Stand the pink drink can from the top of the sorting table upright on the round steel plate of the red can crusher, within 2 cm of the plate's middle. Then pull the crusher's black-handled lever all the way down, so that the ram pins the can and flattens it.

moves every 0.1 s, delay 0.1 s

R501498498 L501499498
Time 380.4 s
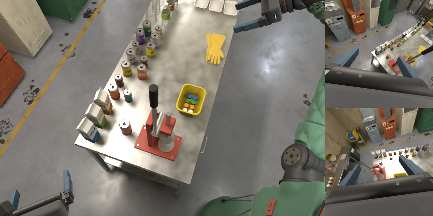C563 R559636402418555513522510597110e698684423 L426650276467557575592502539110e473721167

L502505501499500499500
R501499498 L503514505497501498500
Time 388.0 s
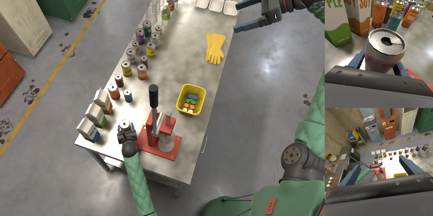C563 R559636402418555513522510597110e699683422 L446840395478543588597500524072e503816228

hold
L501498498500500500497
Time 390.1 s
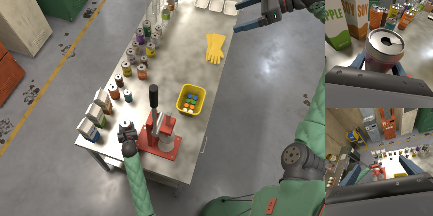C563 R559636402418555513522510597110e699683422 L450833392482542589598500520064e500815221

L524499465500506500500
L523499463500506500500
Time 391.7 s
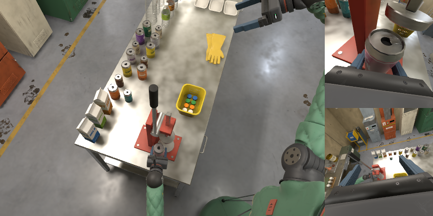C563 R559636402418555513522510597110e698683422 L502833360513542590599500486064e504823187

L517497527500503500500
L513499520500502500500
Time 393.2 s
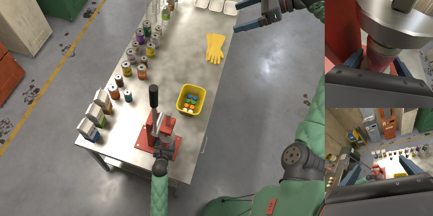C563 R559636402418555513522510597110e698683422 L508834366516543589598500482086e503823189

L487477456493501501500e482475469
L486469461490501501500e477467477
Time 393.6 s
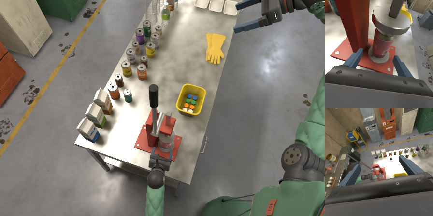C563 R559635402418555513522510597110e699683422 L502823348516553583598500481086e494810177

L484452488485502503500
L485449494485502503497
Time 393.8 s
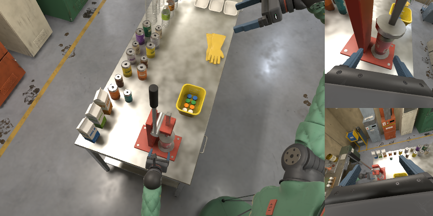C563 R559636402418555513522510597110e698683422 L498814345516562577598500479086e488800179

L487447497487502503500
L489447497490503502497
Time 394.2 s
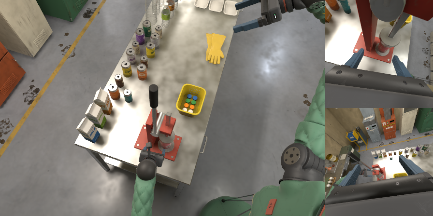C563 R559636402418555513522510597110e698683422 L492792343516575565597500476082e478781187

L496445500501502500500
L498446501504502499496
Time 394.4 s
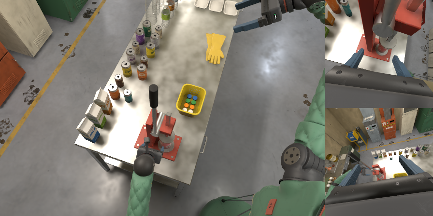C563 R559636402418555513522510597110e699683422 L491779343517575564597500474082e476775189

L500445501508502498500
L501442501511503497500
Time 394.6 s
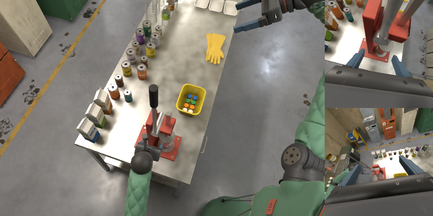C563 R559636402418555513522510597110e699683422 L491768344518573566596500473078e475771189

L501442500512502497500
L501443499513502496496
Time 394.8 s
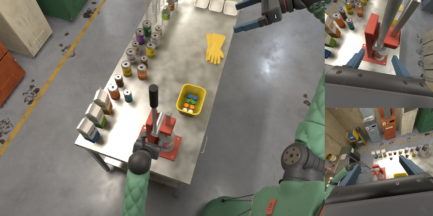C563 R559636402418555513522510597110e699683422 L491755344522566572596500471078e474769190

L501442498515502495500
L500442497515501495500
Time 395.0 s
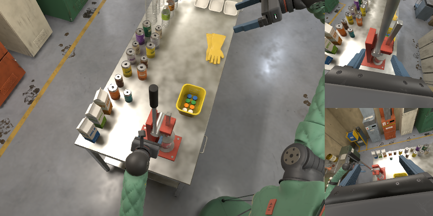C563 R559636402418555513522510597110e699683422 L491743344525558577595500469074e474769190

L499443496515501495500
L499443496516501495497
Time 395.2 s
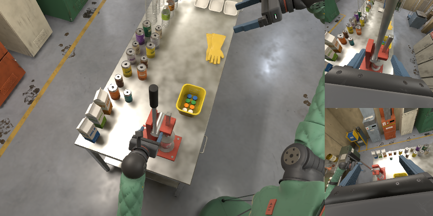C563 R559636402418555513522510597110e699683422 L490730344527548583595500469074e474769191

L498441495518501495500
L498442494518501495500
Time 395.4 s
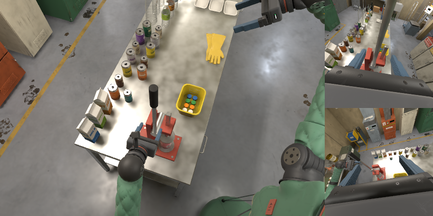C563 R559636402418555513522510597110e699683422 L490718343530537588595500468071e474770192

L498441495518500494500
L499443498516500494500
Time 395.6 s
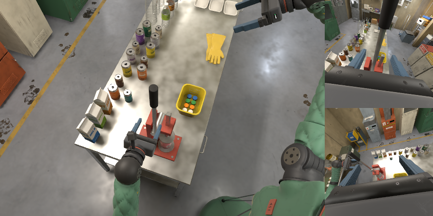C563 R559636402418555513522510597110e699683422 L489705342531524592595501468071e475771194

L501445503515501495500
L503450508513500496500
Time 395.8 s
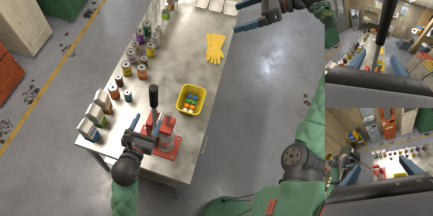C563 R559636402418555513522510597110e699683422 L489692342533511594594500467071e475770199

L505464511509500497500
L505477511505500498500
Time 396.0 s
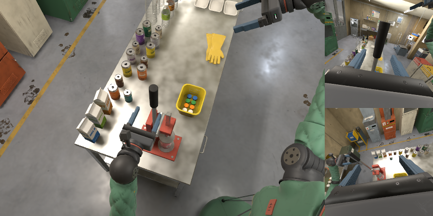C563 R559636402418555513522510597110e699683422 L490682345533503594594500467071e474768204

L503489506
hold
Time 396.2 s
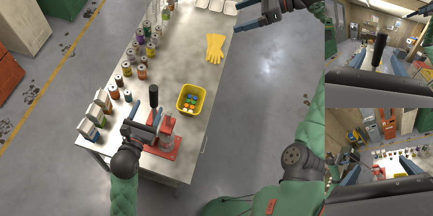C563 R559636403418555513522510597110e699683422 L490679348533500594594500467071e474767206

L501499498
hold
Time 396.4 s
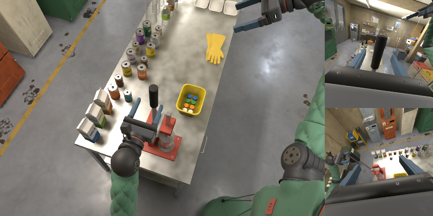C563 R559636402418555513522510597110e699683422 L490679348533500594594500467071e474767206

hold
hold
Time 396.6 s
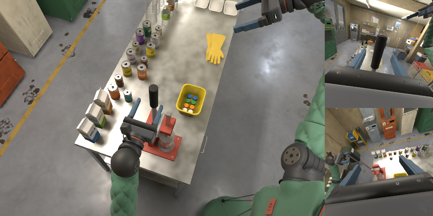C563 R559635402418555513522510597110e699683422 L490679348533500594594500467071e474767207

hold
L502499498
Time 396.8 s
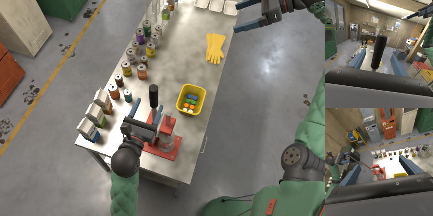C563 R559636402418555513522510597110e699683422 L491679348533500594594500467071e474767207

hold
hold
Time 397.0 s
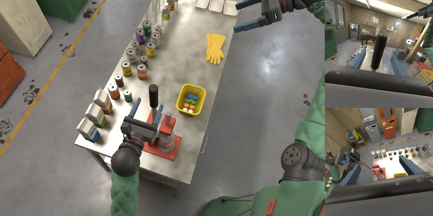C563 R559636403418555513522510597110e699683422 L491679348533500594594500467071e474768206

hold
hold
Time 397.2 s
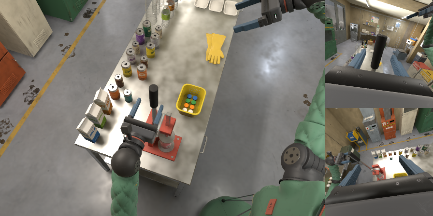C563 R559636402418555513522510597110e699683422 L491679348533500594594500467071e474768206

L503497503503500500497
L505495509505500499500
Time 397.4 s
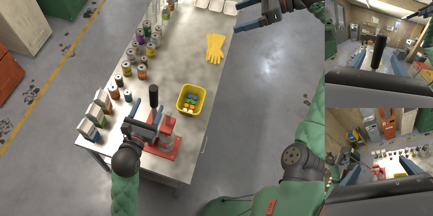C563 R559636402418555513522510597110e699683422 L491679348533499594594500467071e475768207

L507494515508500497500
L508493519510500496494
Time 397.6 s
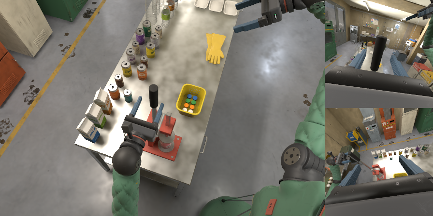C563 R559636402418555513522510597110e699683422 L492678351533494594594501467068e476771212

L508493521511500496500
L508492519511500497494
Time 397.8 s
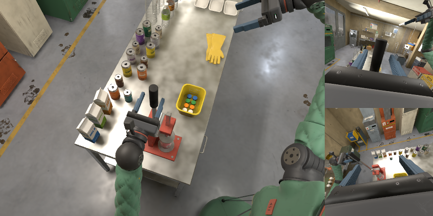C563 R559636403418555513522510597110e699683422 L494677356533486593594500467062e478775218

L507494514508500497500
L505495509506500498500
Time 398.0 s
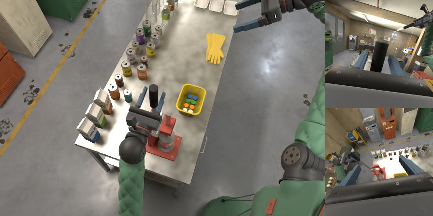C563 R559636403418555513522510597110e699683422 L495676361532478592594500467056e480778223

L503496502504500499500
hold
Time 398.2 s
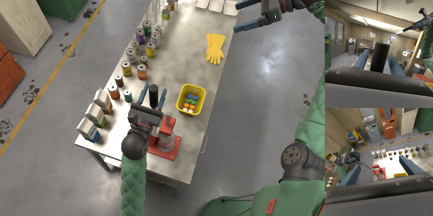C563 R559636402418555513522510597110e699683422 L496675362532474591594500467056e481779225

L501498498
L501498498500500500494
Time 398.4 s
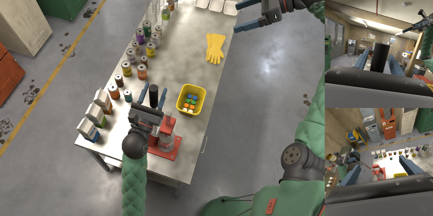C563 R559636402418555513522510597110e699683422 L496675362532474591594500467056e481780225

hold
hold
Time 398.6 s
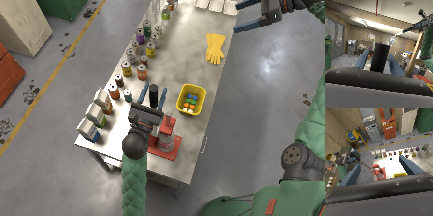C563 R559636402418555513522510597110e699683422 L496675362532474591594500467056e481779225

hold
L501498498500500500494
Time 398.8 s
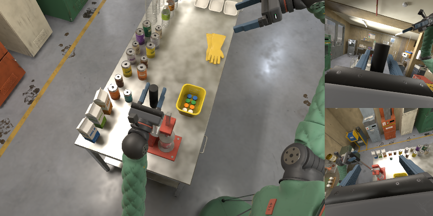C563 R559636402418555513522510597110e699683422 L496675362532474591594500467050e481779225

hold
L501498498500500500494
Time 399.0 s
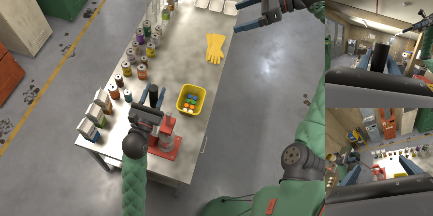C563 R559636402418555513522510597110e699683422 L496675362532474591594500467044e481779225

hold
L501499498500500500494
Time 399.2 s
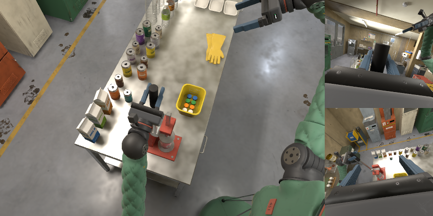C563 R559636402418555513522510597110e699683422 L496675362532474591594500467038e481779225

hold
L501498498500500500494
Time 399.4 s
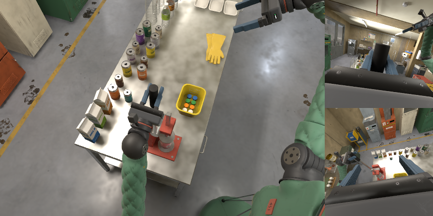C563 R559636402418555513522510597110e699683422 L496675362532474591594500467032e481779225

hold
L501498498500500500494
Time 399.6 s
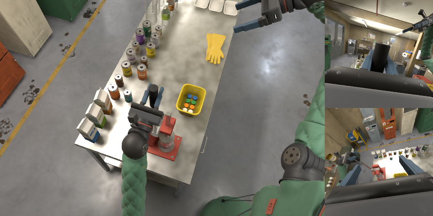C563 R559636402418555513522510597110e699683422 L496675362532474591594500467032e481779225

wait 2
L511499495501501503500
L521499491502501506500
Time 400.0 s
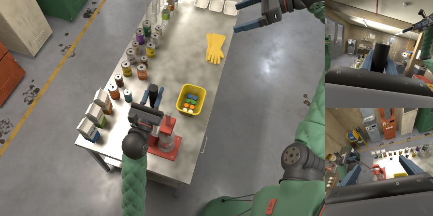C563 R559636402418555513522510597110e699683422 L496675362532474591594500467032e481779225

L533501487503502510500
L542503484504503512500
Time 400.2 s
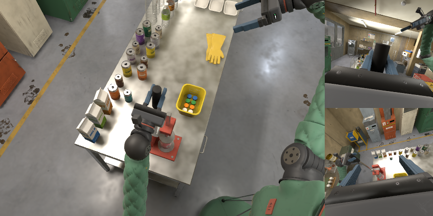C563 R559636402418555513522510597110e699683422 L501675360534474590594506466032e481780223

L547507482504503514500
L549510481504504515500
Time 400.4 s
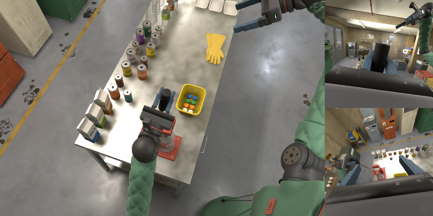C563 R559636402418555513522510597110e699683422 L511676357537474589593517466032e481782222

L549513481504504515500
L548516482504504515500
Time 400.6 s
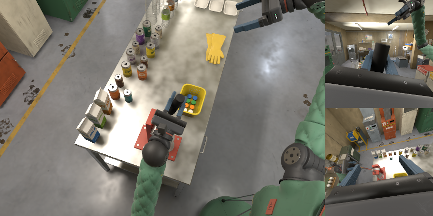C563 R559636402418555513522510597110e699683422 L522679353541475588590528466032e482784220

L547520482503504515500
L549524481503504516500
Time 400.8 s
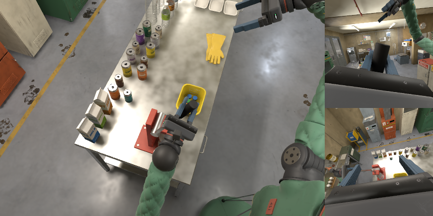C563 R558636402418555513522510597110e698683422 L530682350545477586586539466032e483786219

L553530480503503517500
L552533481503503516500
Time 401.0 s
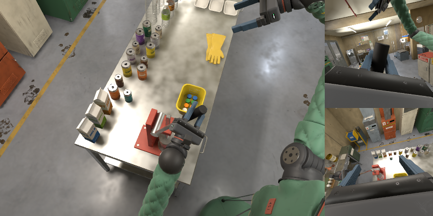C563 R558636403418555513522510597110e699683422 L539687347549480585580549466032e483788218

R504497497 L550537481503503516500
L547539482503503516500
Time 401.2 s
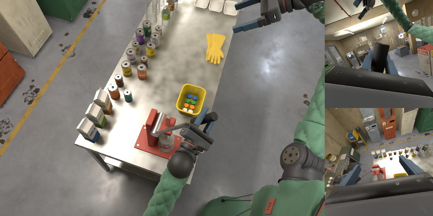C563 R559636402418555513522510597110e699683422 L549693343552483583573559466032e484791216

L543541484503503516500
L540543485503503516500
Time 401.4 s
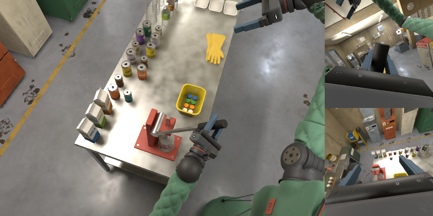C563 R559636402418555513522510597110e699683422 L558701340555487582565568467032e485794213

L538546486502502516500
L535549487502502516500
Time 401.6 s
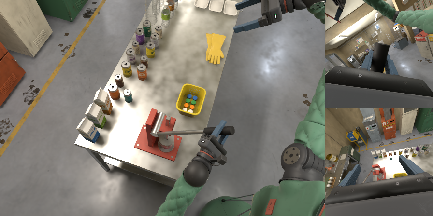C563 R559636402418555513522510597110e699683422 L566709337558491581556576468032e486797211

L532551488502502516500
L529553489502502516500
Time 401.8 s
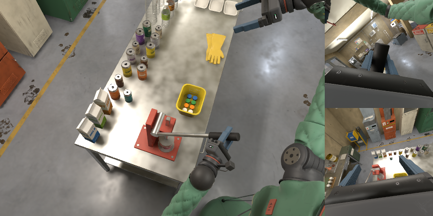C563 R559636402418555513522510597110e699683422 L572718335559496581547583470032e488800208

L525554491502502516500
L522555492502501516500
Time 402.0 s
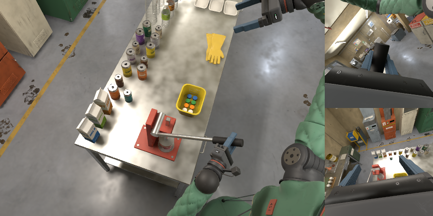C563 R559636402418555513522510597110e698683422 L578729333560501580536589472032e489803205

L519557493502501516500
L516559494502501516500
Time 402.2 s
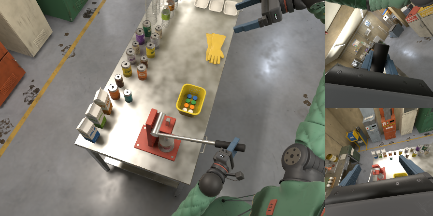C563 R559636402418555513522510597110e698683422 L582739331560506580526593474032e491806201

L512561496502501517500
L508560497502501517500
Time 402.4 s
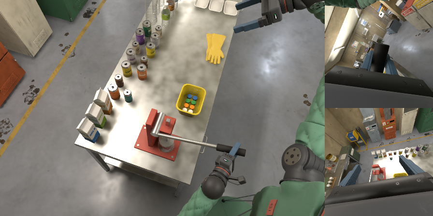C563 R559636402418555513522510597110e698683422 L585751330559511580514596476032e493809196

L504561499501500516500e505507477
L501562500501500516500e505506477
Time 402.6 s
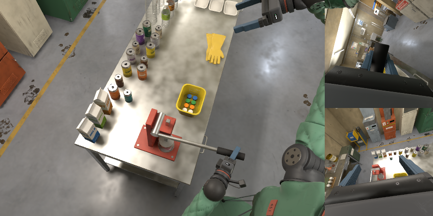C563 R559635402418555513522510597110e698683422 L587762329558516580502598479032e494811192

L497560501501500516500e505505479
L495558503501499515500e504505482
